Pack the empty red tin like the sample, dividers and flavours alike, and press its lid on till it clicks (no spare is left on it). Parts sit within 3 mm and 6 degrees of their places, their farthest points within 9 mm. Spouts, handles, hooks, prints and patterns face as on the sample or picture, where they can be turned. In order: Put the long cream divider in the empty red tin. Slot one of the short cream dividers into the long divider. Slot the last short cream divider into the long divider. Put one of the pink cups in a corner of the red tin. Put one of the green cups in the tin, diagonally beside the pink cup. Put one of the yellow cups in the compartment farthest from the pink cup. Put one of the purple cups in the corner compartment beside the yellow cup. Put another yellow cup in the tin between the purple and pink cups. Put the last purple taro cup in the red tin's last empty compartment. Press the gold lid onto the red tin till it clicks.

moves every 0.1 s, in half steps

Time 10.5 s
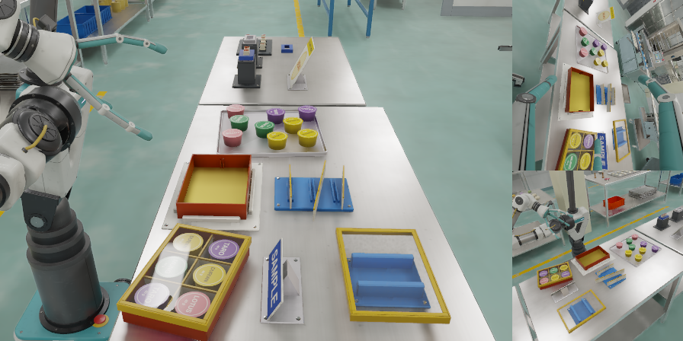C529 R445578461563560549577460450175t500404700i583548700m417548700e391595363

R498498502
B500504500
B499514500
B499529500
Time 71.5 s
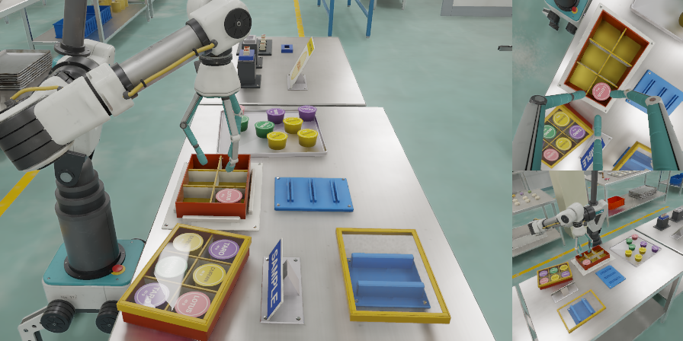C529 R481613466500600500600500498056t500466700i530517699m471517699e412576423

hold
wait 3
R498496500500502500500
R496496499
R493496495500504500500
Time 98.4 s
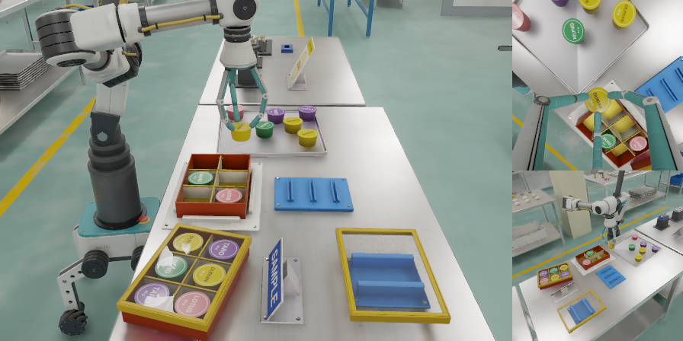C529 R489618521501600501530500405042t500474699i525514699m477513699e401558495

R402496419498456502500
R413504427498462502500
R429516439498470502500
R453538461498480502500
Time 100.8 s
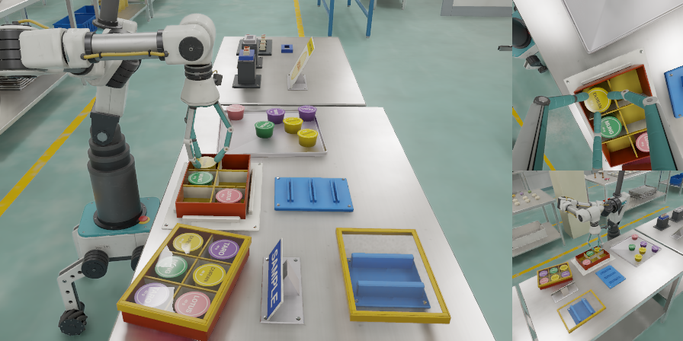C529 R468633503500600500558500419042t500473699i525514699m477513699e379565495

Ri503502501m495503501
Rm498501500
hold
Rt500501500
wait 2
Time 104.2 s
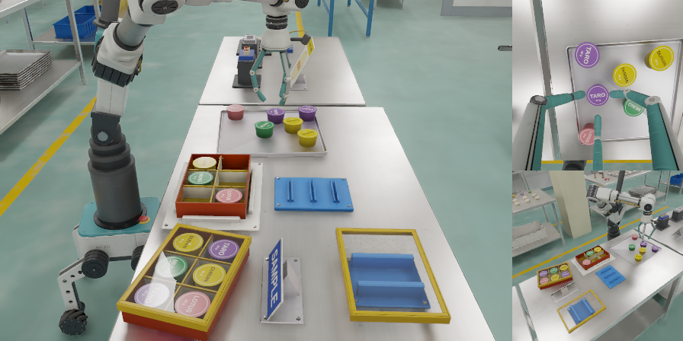C529 R513627583500600499446500416056t500466700i529517700m471517699e447539524

hold
hold
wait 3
R498504502
R498514502
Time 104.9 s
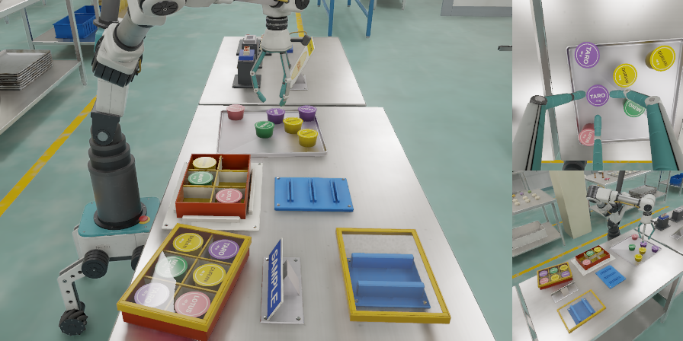C529 R513627583500600500447500416056t500466700i529517700m471517699e447539524

R498528502
R498538500500502500500
R498536500
R498528500
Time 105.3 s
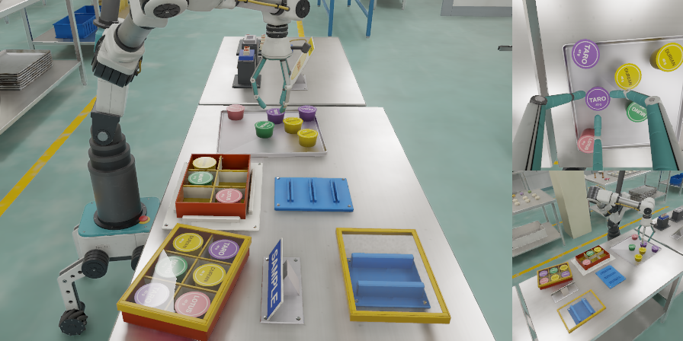C529 R513632583500600500446500416056t500466700i529517700m471517699e449541524

R498514502
hold
hold
hold
Rt500503500i497499500m502498500
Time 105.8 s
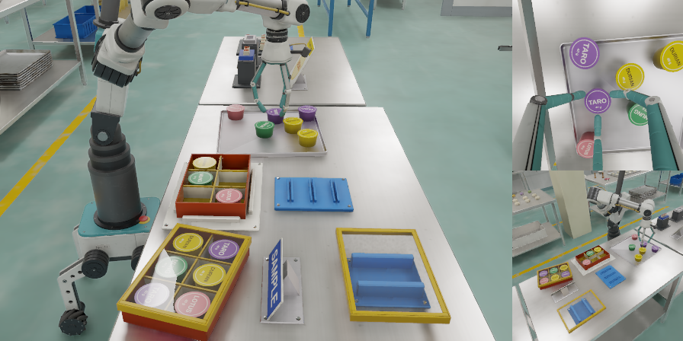C529 R513635583500600500446500416056t500466700i529517700m471517699e449541524

Rt500506500i495497500m504497500
hold
Rt500506500i496497500m504498500
Rt500500499i500500499m504498500
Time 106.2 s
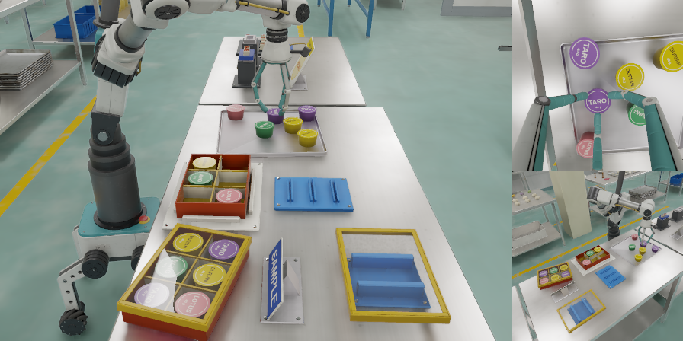C529 R513635583500600500446500416046t500472700i525515700m474515699e449541524

Rt500499500i501500500m504498500
Rm504498500
Rt500501500i499500500m501500500
Rt500505499i493497499m506497499
Rt500509498i488494497m511494497
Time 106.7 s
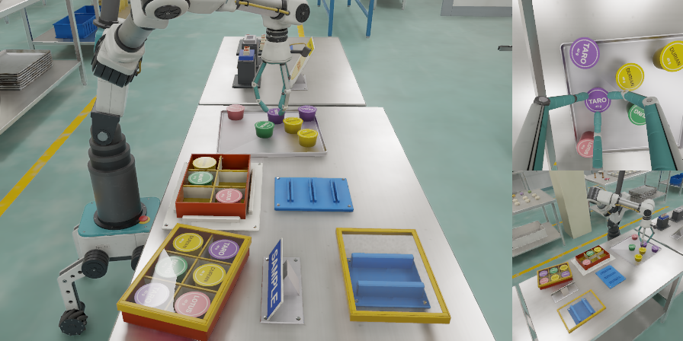C529 R513635583500600500446500416043t500473699i525514699m477513699e449541524

Rt500510497i486492496m514492496
hold
hold
R498488502
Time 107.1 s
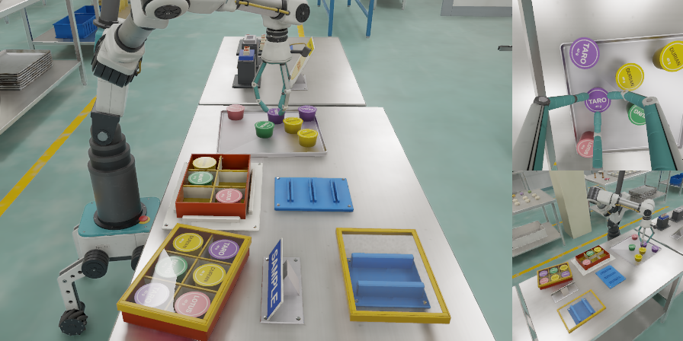C529 R513635583500600500446500416042t500474699i525514699m477513699e449541524

R496474503
R496448501
R495426497
R488418478500502498500
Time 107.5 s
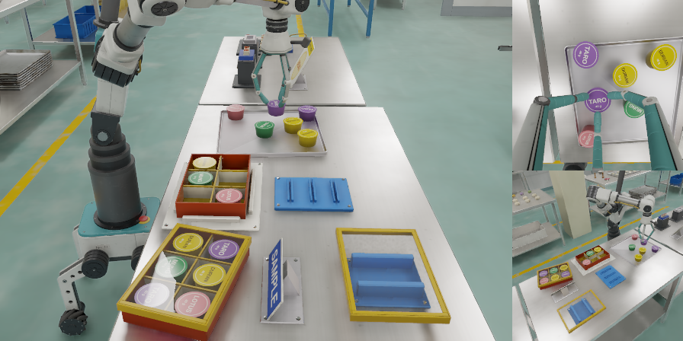C529 R513626583500600500446500416042t500474699i525514699m477513699e447539524

R480426453500504500500
R470448418500506500500
R462470393500506500500
R458488377498506500500
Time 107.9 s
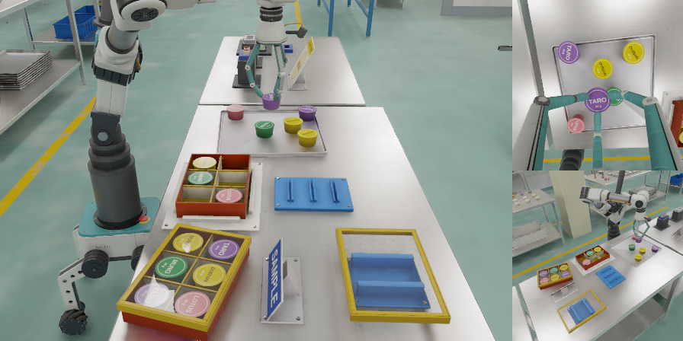C529 R508618569501600501443501418042t500474699i525514699m477513699e437541516

R455494374498506500500
R455496372498506500500e434576420
R455496374e437586423
R455496372498506500500
